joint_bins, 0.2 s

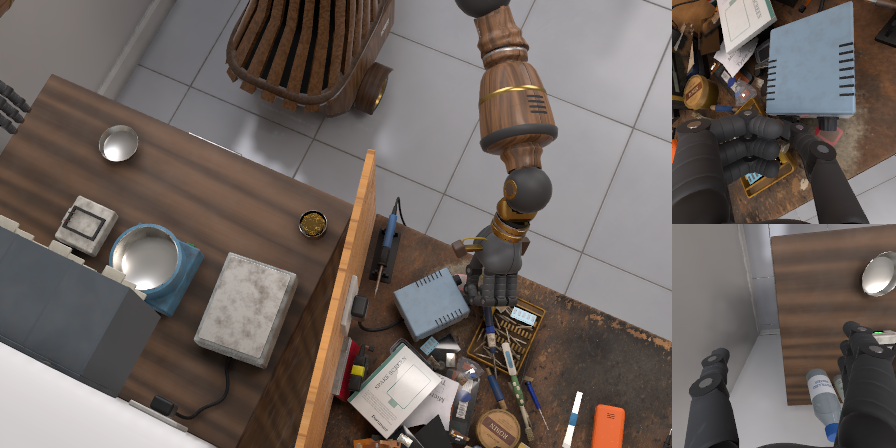R joints 52 0 61 0 -113 -90, 699 -236 923, 0 0 -100, 0 100 0, 126, tips 0 -75 145, 23 74 147, 0 74 147, -23 74 147. L joints 27 48 44 70 -53 -2, 631 689 807, 64 -4 -76, -58 -67 -45, 0, tips 0 -1 145, 23 -11 108, 0 -12 108, -23 -11 108. Torso joints 738. Camera 1041 697 2329, -27 -18 -95, -43 90 -5

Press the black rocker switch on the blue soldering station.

128 128 129 127 127 128 255 128 128 128 128 128 128 128 128 128 128 128 128 118 135 135 138 128 129 0 128 129 128 128 128 128 128 128 128 128 128 128 128
